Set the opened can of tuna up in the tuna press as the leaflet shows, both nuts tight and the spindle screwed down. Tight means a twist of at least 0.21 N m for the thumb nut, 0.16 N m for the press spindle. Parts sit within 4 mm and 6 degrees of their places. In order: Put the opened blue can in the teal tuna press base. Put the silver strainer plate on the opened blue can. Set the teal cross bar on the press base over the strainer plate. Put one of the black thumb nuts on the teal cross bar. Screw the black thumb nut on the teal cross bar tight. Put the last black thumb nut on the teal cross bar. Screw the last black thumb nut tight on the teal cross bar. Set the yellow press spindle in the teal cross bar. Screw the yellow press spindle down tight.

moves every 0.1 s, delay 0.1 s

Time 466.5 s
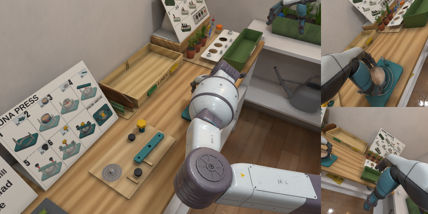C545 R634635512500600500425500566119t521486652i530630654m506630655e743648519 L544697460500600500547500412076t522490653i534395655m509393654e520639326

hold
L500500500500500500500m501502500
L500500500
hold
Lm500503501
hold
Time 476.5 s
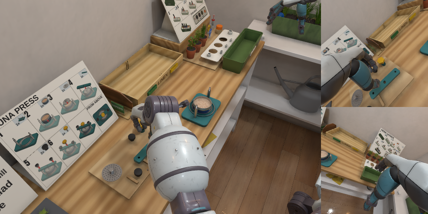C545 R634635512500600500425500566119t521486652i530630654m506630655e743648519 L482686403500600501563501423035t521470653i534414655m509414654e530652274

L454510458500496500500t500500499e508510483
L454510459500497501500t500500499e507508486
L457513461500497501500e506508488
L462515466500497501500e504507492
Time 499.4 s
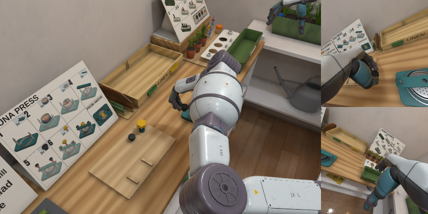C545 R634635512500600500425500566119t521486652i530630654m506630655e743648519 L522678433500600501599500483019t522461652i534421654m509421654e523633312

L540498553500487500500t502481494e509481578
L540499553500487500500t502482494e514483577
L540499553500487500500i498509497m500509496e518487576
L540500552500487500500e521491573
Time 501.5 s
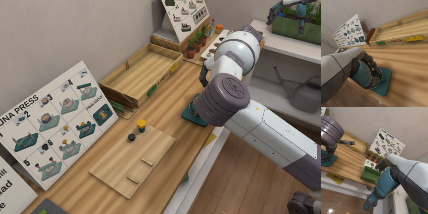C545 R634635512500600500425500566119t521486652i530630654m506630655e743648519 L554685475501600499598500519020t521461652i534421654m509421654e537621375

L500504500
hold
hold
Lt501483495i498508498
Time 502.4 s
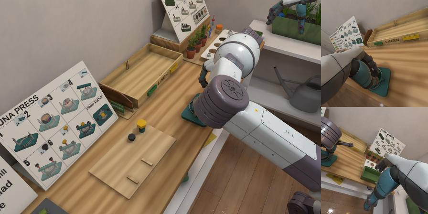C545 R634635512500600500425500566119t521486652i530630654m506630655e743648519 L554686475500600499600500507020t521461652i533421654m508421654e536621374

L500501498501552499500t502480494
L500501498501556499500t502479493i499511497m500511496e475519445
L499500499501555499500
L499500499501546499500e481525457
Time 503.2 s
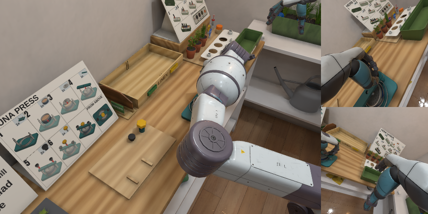C545 R634635512500600500425500566119t521486652i530630654m506630655e743648519 L553686474499600499547500412019t521461652i534421654m509421654e523634344

hold
Lt502485495i499508498m500508497
L500500500500498500500t501494498i500503499m500503499
L500500500500496500500t500501500i501500500m499500500e502495502
L500500500500493500500i500499500m500499500e503493504
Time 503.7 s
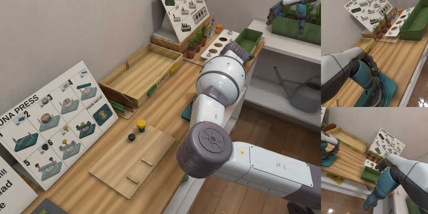C545 R634635512500600500425500566119t521486652i530630654m506630655e743648519 L553686474500600500548500412020t521462652i534421654m509421654e522634343

L500500500500488500500m500499500
L500500500500473500500t501500500i499499500m500499500e504501523
L501500500499457500500t500502500i499497500m500498500
L501500501499448500500t500504500i499495500m500496500
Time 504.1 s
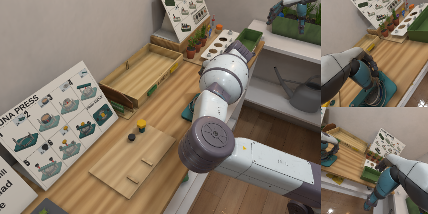C545 R634634512500600500425500566119t521486652i530630654m506630655e743648519 L553686474500600500565500424024t521463653i534419655m509419654e524633347

L501499502499446501500e524475552
L501500502499446502500t500503500i500498500e528474553
L501499502498448502500i501500500e530476551
L501499501498465501500t501502500
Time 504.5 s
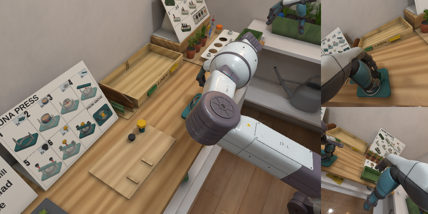C545 R634635512500600500425500566119t521486652i530630654m506630655e742648519 L554686475501600501599499488032t521467653i533414655m509415654e531626366

L500499501498485501500e511491516
L499500499
hold
hold
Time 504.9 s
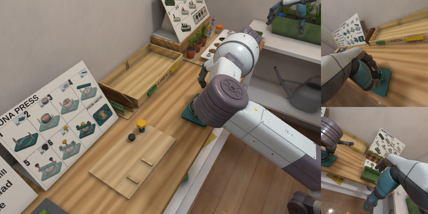C545 R634635512500600500425500566119t521486652i530630654m506630655e743648519 L554686475500600500598500519033t522469653i534414655m509415654e537622375

hold
hold
L500500501
L500500501
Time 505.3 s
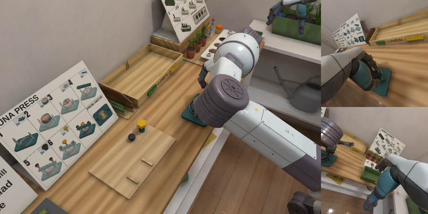C545 R634635512500600500425500566119t521486652i530630654m506630655e743648519 L554686475500600500598500519034t522469653i534414655m509415654e537622375

hold
hold
L495500499
L490500497
L488500492
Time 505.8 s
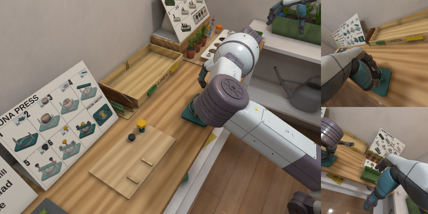C545 R634635512500600500425500566119t521486652i530630654m506630655e743648519 L553686475500600500598500519034t522469653i534415655m509415654e537622375

L490500488
L489501487t499496500
L486501489t498492500
L483501494t499489499
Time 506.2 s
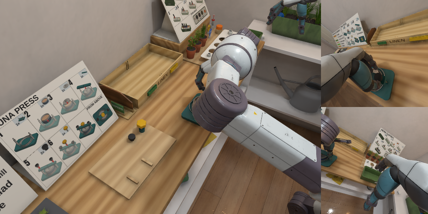C545 R635635512500600500425500566119t521486652i530630654m506630655e743648519 L550686472500600500598500519041t522476654i534415655m509415654e534623370

L482502500t502487499e498500494
L485502508t505487499e501500502
L489501513t509489499e503500507
L496501516t510494500
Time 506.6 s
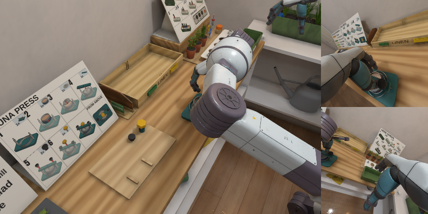C545 R634635511500600500425500566119t521486652i530630654m506630655e742648519 L544686470500600500598500519032t514468653i534415655m509415654e533623368

L502502516t508500500
L508501514t505505501
L512501510t503508501
L514500504t500510502
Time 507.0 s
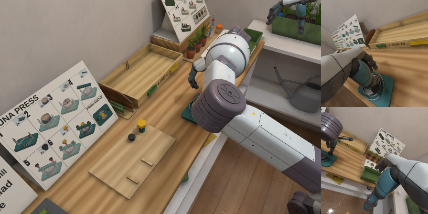C545 R634635512500600500425500566119t521486652i530630654m506630655e743648519 L543686476501600500598499519023t524459652i534415655m509415654e535623373

L515500498t497511502
L514500492t494512502
L511500488t492511501
L506501485500500500500t490509501e497496490
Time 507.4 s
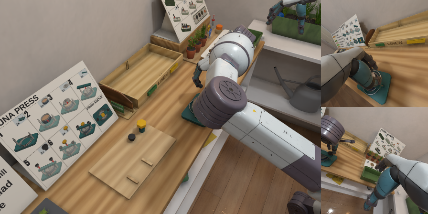C545 R634635512500600500425500566119t521486652i530630654m506630655e743648519 L548686477500600500598500519029t530464653i534415655m509415654e536623375

L499501483t489503500
L492500486t491498500
L488501490t493494499
L485501496t497492499
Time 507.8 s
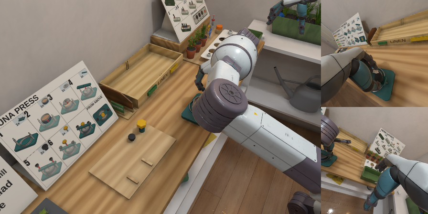C545 R635635512500600500425500566119t521486652i530630654m506630655e743648519 L549686471500600500598500520043t519479654i534415655m509415654e534622370

L485501501t501490499
L487500507t504490499
L490500511t508489499
L494500515t511492500
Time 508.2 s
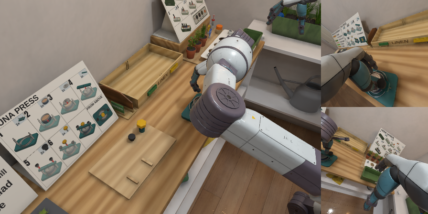C545 R634634512500600500425500566119t521486652i530630654m506630655e743648519 L544686470500600500598500519037t511472653i534415655m509415654e533624368

L501501517t512497501
L508501516t511503502e508497515
L513501512t509507502
L516501505t505511502
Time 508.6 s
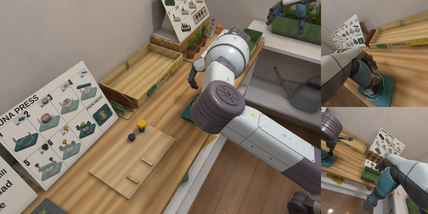C545 R634635512500600500425500566119t521486652i530630654m506630655e743648519 L543686476501600500598499519023t522458651i534415655m509415654e535624372

L516501499t501513502
L513501492t496512502
L510500488t494510501
L505500485t493507501
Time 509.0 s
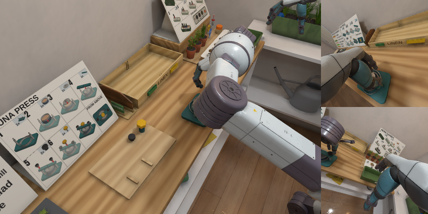C545 R635635512500600500425500566119t521486652i530630654m506630655e743648519 L548686477500600500598500520031t530466653i534415655m509415654e536623375

L499500484t492502500
L492500486t491497500
L488500490t492493499e496498488
L485501495t494490499
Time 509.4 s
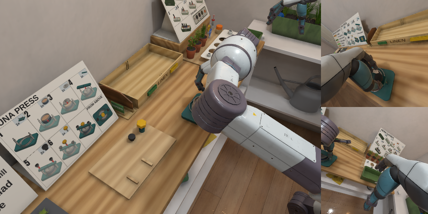C545 R635635512500600500425500566119t521486652i530630654m506630655e743648519 L549686471500600500598500519045t523480654i534415655m509415654e534623370

L484501501t499488498
L486501507t503487498
L489501512t508487499
L494500515t510491500
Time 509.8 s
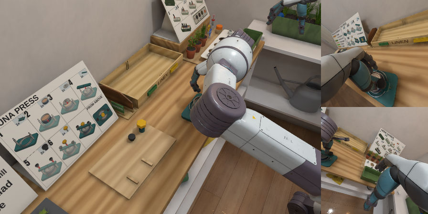C545 R634634511500600500425500566119t521486652i530630654m506630655e743648519 L544686470500600500598500519037t511472652i534415655m509415654e533623368

L501500517t511496501
L508501515t510502501
L512501511t507506502
L515501505t504510502e506496509
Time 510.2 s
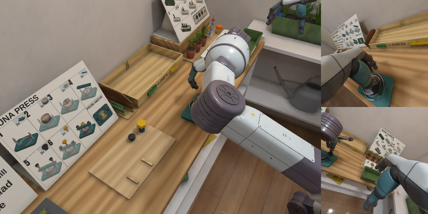C545 R634635512500600500425500566119t521486652i530630654m506630655e742648519 L543686476501600500598500519022t522458651i534415655m509415654e534624372

L517501499t500512502
L521500494t497513502
L523500491t494511502
L517500493t492509501
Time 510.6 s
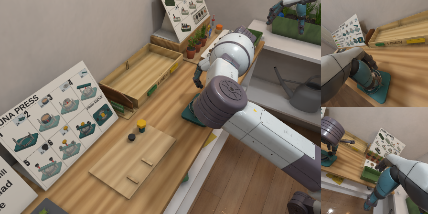C545 R634635512500600500425500566119t521486652i530630654m506630655e743648519 L550687477500600500598500520031t530466653i534415655m509415654e536623375

Lt495501500
Lt497497499
hold
Lt500497500
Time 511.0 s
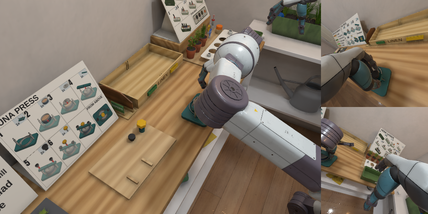C545 R634635512500600500425500566119t521486652i530630654m506630655e743648519 L554687475500600500598500519037t522472654i534415655m509415654e536623375

hold
L501499499t500499500
hold
hold
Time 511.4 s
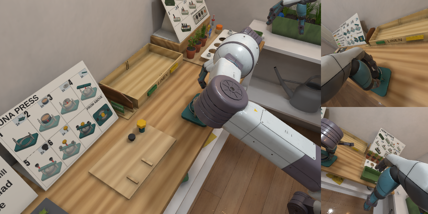C545 R634635512500600500425500566119t521486652i530630654m506630655e743648519 L554687475500600500598500519034t521470653i534415655m509415654e536623375

hold
L494500499
L489500497
L488500492
L490500487e495498487
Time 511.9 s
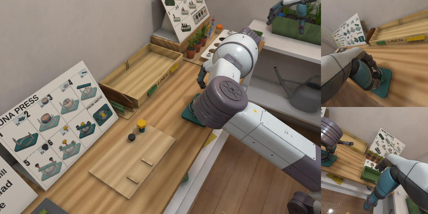C545 R634635512500600500425500566119t521486652i530630654m506630655e743648519 L552686475500600500598500519035t521470653i534415655m509415654e536623374

L489501486e494498484
L487501489t499492499
L484501495t500489499
L483501502t502488499
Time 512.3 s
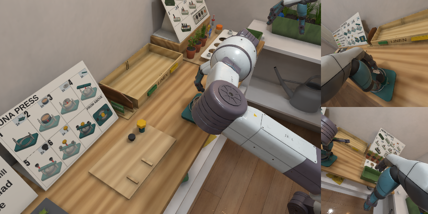C545 R635635512500600500425500566119t521486652i530630654m506630655e743648519 L549686470500600500598500519041t519477654i534415655m509415654e534623369

L485501508t505489499
L490501512t507491499
L496501515t508496500
L502501516t508500500
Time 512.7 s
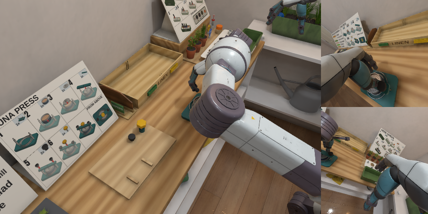C545 R634634511500600500425500566119t521486652i530630654m506630655e742648519 L542686471500600500598500519028t517463652i534415655m509415654e533624368

L508501514t505505501
L512501510t503508501e507497513
L515500505t500510502
L516500499t497512502
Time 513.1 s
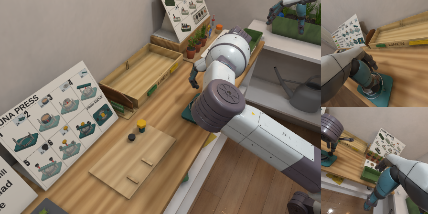C545 R634635512500600500425500566119t521486652i530630654m506630655e743648519 L544687477500600500598500520024t527459651i534415655m509415654e535624373

L515501493t494513502
L511501488t491513502
L506501484t489511501
L499501483t488504500
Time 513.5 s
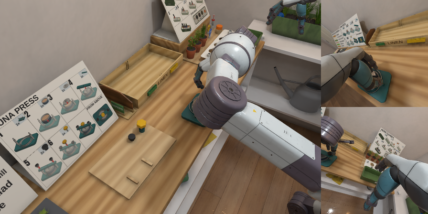C545 R634635512500600500425500566119t521486652i530630654m506630655e743648519 L549687476500600500598500520033t531469653i534415655m509415654e536623374

L493500486t491498499
L490500489t494494500e496497487
L493500488t498493500
L501500489t501492500
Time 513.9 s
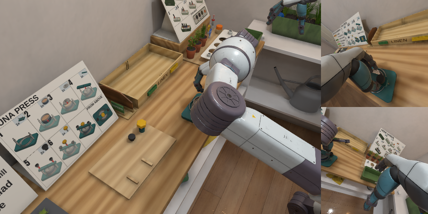C545 R634635512500600500425500566119t521486652i530630654m506630655e743648519 L548687470500600500598500520042t516477654i534415655m509415654e533623369

L511500498t504495499
L518500510t505497500
L517500520t504499500
L511501523t502500500
